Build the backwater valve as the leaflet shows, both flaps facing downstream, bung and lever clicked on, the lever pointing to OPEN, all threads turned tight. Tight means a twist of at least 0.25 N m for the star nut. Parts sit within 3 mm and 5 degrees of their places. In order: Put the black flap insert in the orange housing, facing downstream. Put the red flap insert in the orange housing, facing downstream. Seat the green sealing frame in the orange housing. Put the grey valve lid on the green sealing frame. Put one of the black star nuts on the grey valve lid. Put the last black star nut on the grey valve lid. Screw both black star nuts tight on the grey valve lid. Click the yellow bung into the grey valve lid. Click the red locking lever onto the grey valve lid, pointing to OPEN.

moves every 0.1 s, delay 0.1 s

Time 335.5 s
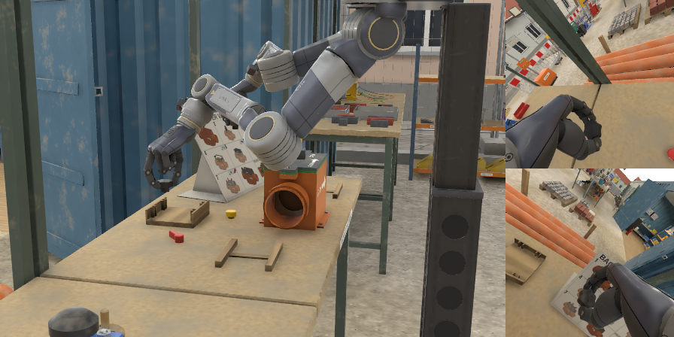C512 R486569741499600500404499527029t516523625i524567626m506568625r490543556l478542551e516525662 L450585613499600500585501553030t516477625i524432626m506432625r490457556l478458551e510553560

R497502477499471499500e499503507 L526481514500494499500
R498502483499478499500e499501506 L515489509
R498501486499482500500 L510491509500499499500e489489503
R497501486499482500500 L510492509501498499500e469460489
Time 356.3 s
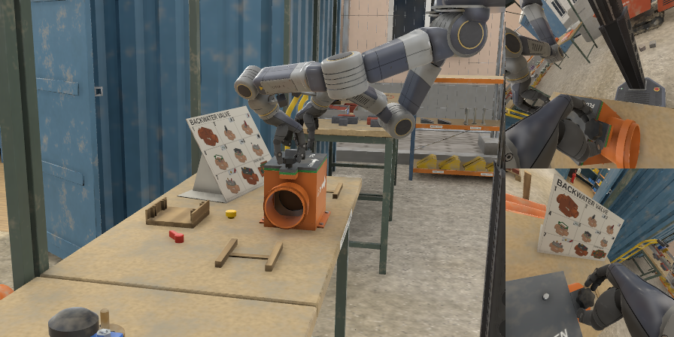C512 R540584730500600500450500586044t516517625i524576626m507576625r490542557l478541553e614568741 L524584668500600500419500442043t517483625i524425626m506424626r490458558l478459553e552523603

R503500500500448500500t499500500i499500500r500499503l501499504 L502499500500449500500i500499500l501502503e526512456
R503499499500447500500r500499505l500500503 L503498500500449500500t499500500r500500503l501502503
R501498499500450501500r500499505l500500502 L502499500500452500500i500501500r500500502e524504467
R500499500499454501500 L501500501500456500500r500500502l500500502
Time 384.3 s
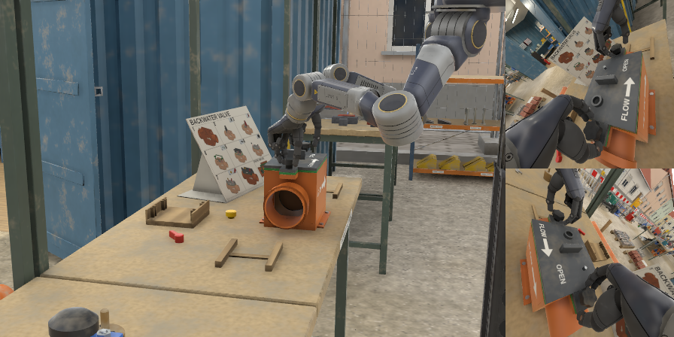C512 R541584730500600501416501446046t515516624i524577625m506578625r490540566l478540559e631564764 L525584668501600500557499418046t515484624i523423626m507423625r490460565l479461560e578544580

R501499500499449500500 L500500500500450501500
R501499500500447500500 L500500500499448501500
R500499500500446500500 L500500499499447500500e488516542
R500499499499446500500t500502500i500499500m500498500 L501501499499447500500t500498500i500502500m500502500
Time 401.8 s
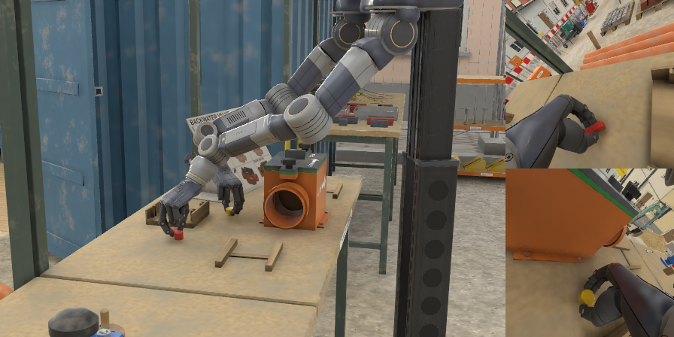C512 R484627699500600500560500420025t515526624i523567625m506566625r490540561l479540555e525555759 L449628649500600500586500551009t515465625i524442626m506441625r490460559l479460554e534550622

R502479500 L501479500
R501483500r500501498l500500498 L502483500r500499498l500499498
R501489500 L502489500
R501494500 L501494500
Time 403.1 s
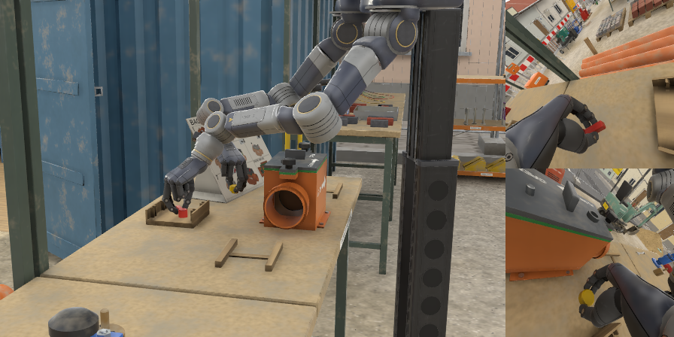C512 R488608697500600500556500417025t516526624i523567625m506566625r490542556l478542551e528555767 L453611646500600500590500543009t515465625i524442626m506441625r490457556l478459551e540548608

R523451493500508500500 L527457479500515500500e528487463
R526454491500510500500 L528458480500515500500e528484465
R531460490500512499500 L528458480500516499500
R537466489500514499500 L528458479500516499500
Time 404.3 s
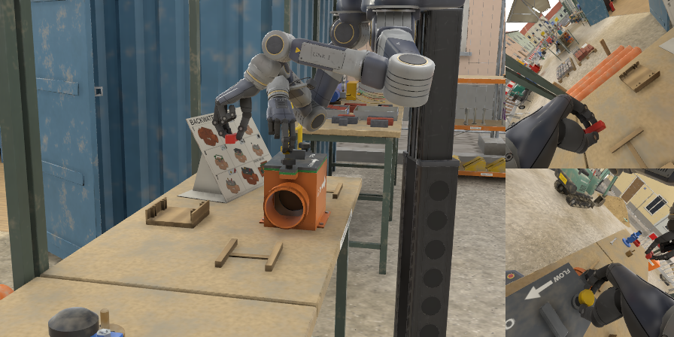C512 R524579685500600500511500401025t516526624i523567625m506566625r490542556l478542551e548567770 L490557618500600499596500470009t516466625i524442626m506441625r490457556l478459551e582522572

L529464478501518499500
L528466479500517500500
L524471482500514500500e514490499
L519478486501511499500e508491499
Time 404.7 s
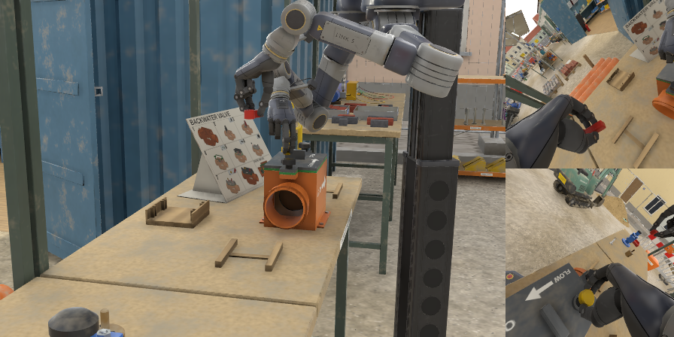C512 R524579685500600500510500401025t516526624i523567625m506566625r490542556l478542551e549567770 L503542608499600499584501446009t516466625i524442626m506441625r490457556l478459551e593518571

L512486491501507499500e505493499
L506492496500504500500e503495499
L503496499e500499500
L502498500
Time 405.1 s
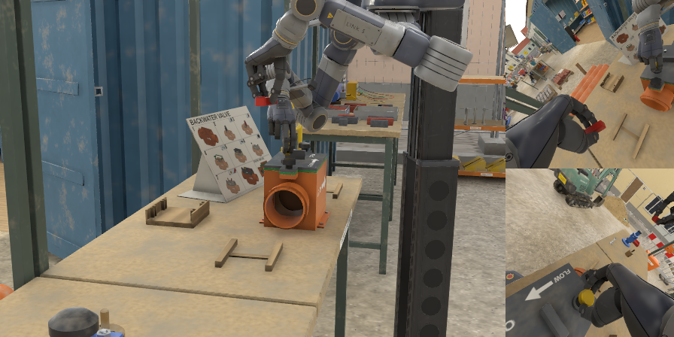C512 R524579685500600500510500401025t516526624i523567625m506566625r490542556l478542551e548567770 L509535603499600500577501436009t516466625i524442626m506441625r490457556l478459551e596515571

hold
hold
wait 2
R501501502 L501500502
hold
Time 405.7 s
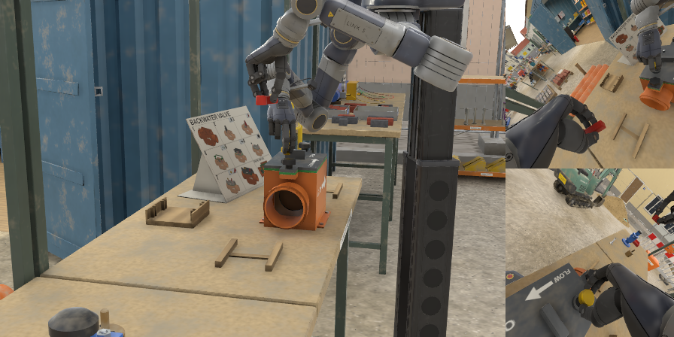C512 R524579685500600500510500401025t516526624i523567625m506566625r490542556l478542551e549567770 L509535603499600500577501436009t516466625i524442626m506441625r490457556l478459551e596515571

R501500502 L501499502
hold
hold
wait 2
R501501500
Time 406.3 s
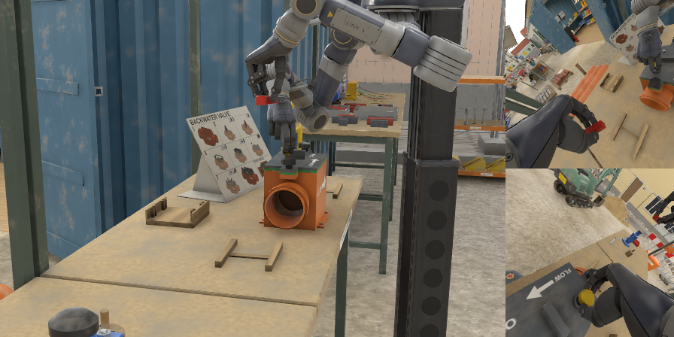C512 R524580686500600500510500401025t516526624i523567625m506566625r490542556l478542551e549567770 L509535604499600500577501436009t516466625i524442626m506441625r490457556l478459551e596515571

R501503500
R501504500
R500506501
R501507501
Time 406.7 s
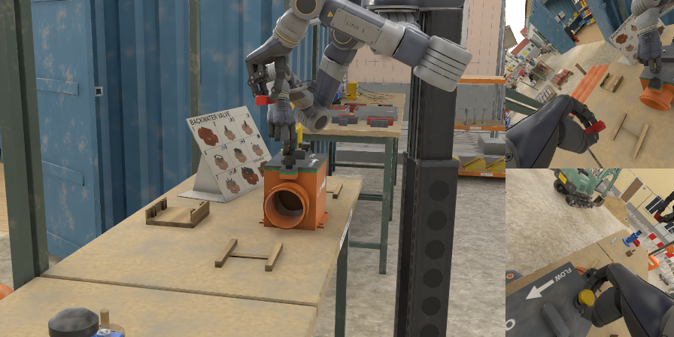C512 R524581686500600500510500401025t516526624i523567625m506566625r490542556l478542551e550568770 L509535603499600500577501436009t516466625i524442626m506441625r490457556l478459551e596515571

R501505501501500501500
R501503501
R501502500500500500500
hold
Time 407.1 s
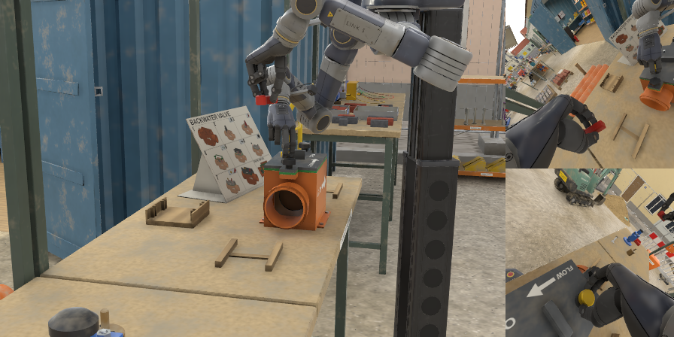C512 R524583686499600501510501401025t515526624i523566625m506566625r490542556l478542551e552568769 L509535604499600500577501436009t516466625i524442626m506441625r490457556l478459551e596515571

hold
Rt501518495i499493499m500491497r500501500
R501503501t502531488i499487496m499485493r500501501l500500501
R501506501t504540482i498482494m499481491r500501500 Li498510497
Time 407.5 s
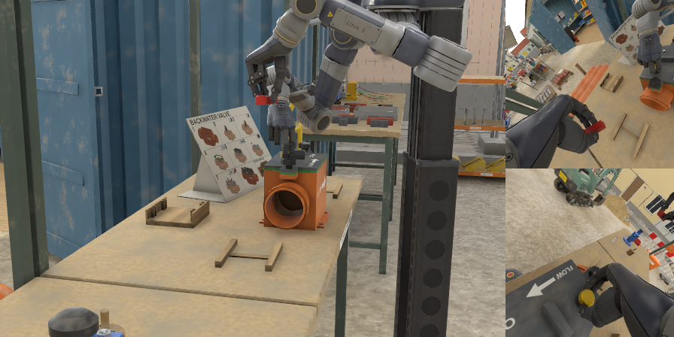C512 R524583686500600501510501401024t516526624i523566625m506566625r490542556l478542551e552568769 L509535604499600500577501436009t516466625i524442626m506441625r490457556l478459551e596515571

R501508500i498481494m499480491
R501510500t504540482i497481494m500480491l501500500
R501511500
R501510500
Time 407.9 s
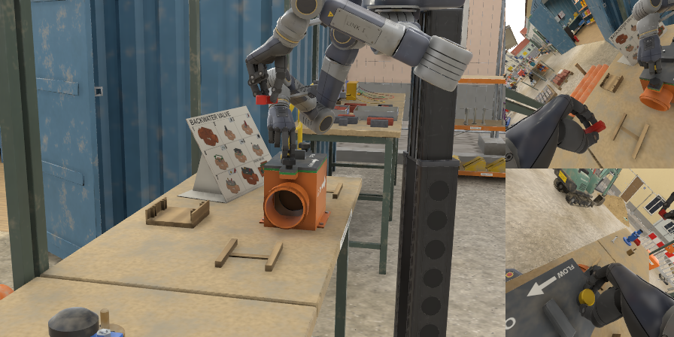C512 R524585686499600500510500401023t515527624i524565625m505565624r490543556l478542551e554569769 L509535604499600500577501436009t516466625i524442626m506441625r490457556l478459551e596515571

R501511500
R501513500
R501514501
hold
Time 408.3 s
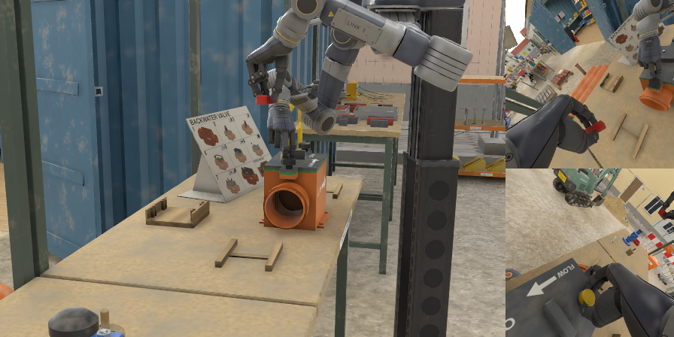C512 R524586686499600499510499400023t515527624i524565625m506565624r490543556l478542551e555569769 L509535604499600500577501436009t516466625i524442626m506441625r490457556l478459551e596515571

R501514500
R501515500
hold
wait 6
R500501500501500499500
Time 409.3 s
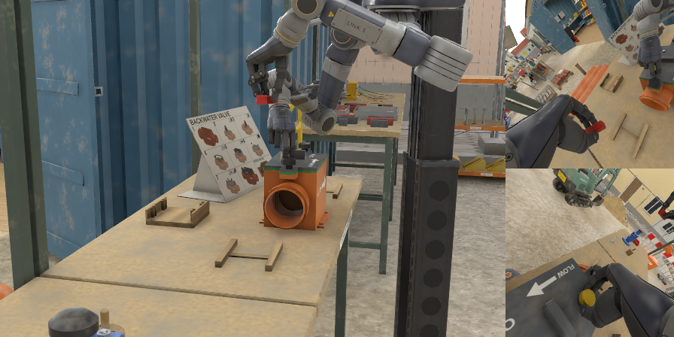C512 R524586686499600499510499400023t515527624i524564625m506564624r490543556l478542551e555570769 L509535604499600500577501436009t516466625i524442626m506441625r490457556l478459551e596515571

R500502500
R501502500
R501498501
hold
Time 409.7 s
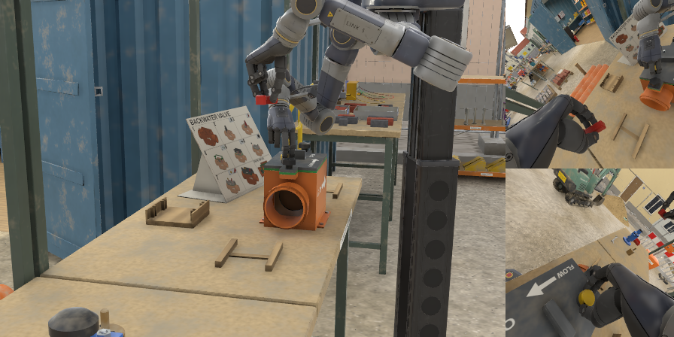C512 R524585686500600500510500400023t515527624i524565625m506565625r490543556l478542551e554569769 L509535604499600500577501436009t516466625i524442626m506441625r490457556l478459551e596515571

R501499500
Li498510496m500506498
hold
Rt503532488i498486495m499486494 L501501502
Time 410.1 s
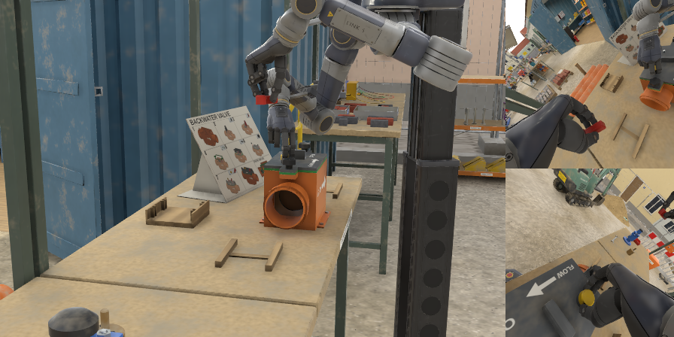C512 R524585686500600500510500400023t515527624i524565625m506565625r490543556l478542551e554569769 L509535604499600500577501436009t516466625i524442626m507441625r490457556l478459551e596515571

Rt501511497i499495498m500495498 L502502507500501500500
Rt500499500i500501500m500501500 L505503514500504500500
Rt500498500i500502500m501502500 L508506526500507500500
Rt500497500i500503500m500503500 L510509538500510500500e492505501
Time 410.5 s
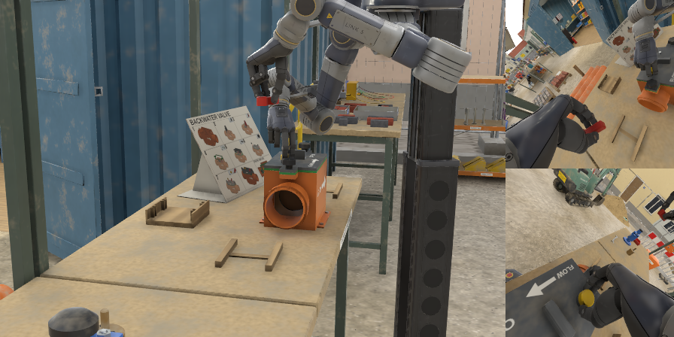C512 R524585686500600500510500400026t515524625i524566625m506566625r490543556l478542551e554569769 L510536608499600500574500433009t516466625i524442626m507441625r490457556l478459551e596516571

Rt500497500i500504500m500504500 L511511548500513500500e489505500
Rt500492499i500509500m500509500r500499502l500499501 L513513553500515500500e484506500
Rt500494499r500497504l501498505 L514514555500515500500e480507500
Rt500497500i499505500r500498506l500499504 L514515555501515500500e476506501
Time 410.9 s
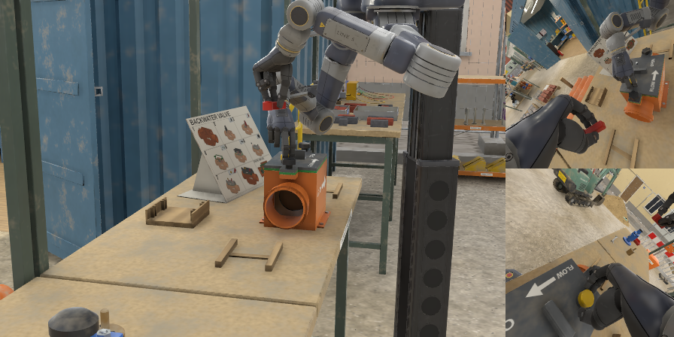C512 R524585686500600500510500400039t515519624i524573625m506572625r490542557l478541552e554569769 L515542629500600500559500419009t516466625i524442626m507441625r490457556l478459551e591518571

Rr500499503l500499503 L514516555501515500500
R501500501r500500502l500500502 L514517555500515500500
R501497501r500500502 L514517555500515500500
R501493501l500500502 L514517554500515500500e454503510
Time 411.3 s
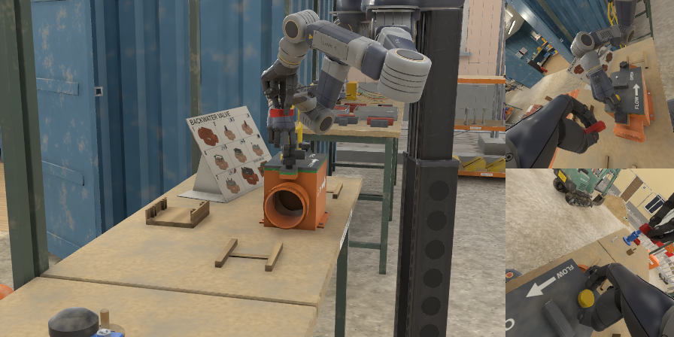C512 R524585686500600500510500400043t515517624i523576625m506576625r490541562l478540556e554569769 L521549654500600500539500408009t516466625i524442626m507441625r490457556l478459551e577521572

R500488502r500500502 L513518554501515500500e452504515
R499482504500501499500r500500502l500500502 L513519554501514500500e450507521
R496475511500504497500r500500502 L513520553501514501500e449508529
R492468517499508495500 L514522553500515500500t500482494i499507497m499503498
